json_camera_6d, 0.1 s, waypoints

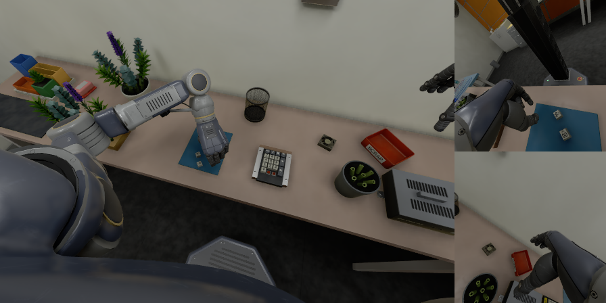R 443 -100 414, 0 52 86, 30 -82 49, 96, tips 15 -12 123, 21 106 124, 4 106 125, -13 107 122, -28 104 102. L -53 23 627, 2 54 84, -37 -78 51, 10, tips 15 -29 125, 15 -65 125, 7 -43 74, -10 -40 66, -21 -39 60. Base. Head 17 59. Camera 1468, 0 -52 -86
{"right": {"position": [0.443, -0.100, 0.414], "rotation": [-0.954, -0.256, 0.153, 0.299, -0.816, 0.494], "gripper": 0.096, "thumb": [0.015, -0.012, 0.123], "index": [0.021, 0.106, 0.124], "middle": [0.004, 0.106, 0.125], "ring": [-0.013, 0.107, 0.122], "little": [-0.028, 0.104, 0.102]}, "left": {"position": [-0.053, 0.023, 0.627], "rotation": [-0.930, 0.318, -0.184, -0.368, -0.781, 0.505], "gripper": 0.010, "thumb": [0.015, -0.029, 0.125], "index": [0.015, -0.065, 0.125], "middle": [0.007, -0.043, 0.074], "ring": [-0.010, -0.040, 0.066], "little": [-0.021, -0.039, 0.060]}, "base": [0.000, 0.000, 0.000], "head": [0.303, 1.026]}

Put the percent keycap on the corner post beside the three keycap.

{"right": {"position": [0.443, -0.100, 0.415], "rotation": [-0.954, -0.256, 0.154, 0.299, -0.817, 0.493], "gripper": 0.096, "thumb": [0.015, -0.012, 0.123], "index": [0.021, 0.106, 0.124], "middle": [0.004, 0.106, 0.125], "ring": [-0.013, 0.107, 0.122], "little": [-0.028, 0.104, 0.102]}, "left": {"position": [-0.079, 0.024, 0.638], "rotation": [-0.918, 0.339, -0.207, -0.397, -0.780, 0.484], "gripper": 0.010, "thumb": [0.015, -0.029, 0.124], "index": [0.015, -0.066, 0.125], "middle": [0.007, -0.044, 0.073], "ring": [-0.010, -0.040, 0.066], "little": [-0.021, -0.039, 0.060]}, "base": [0.000, -0.001, 0.000], "head": [0.302, 1.025]}
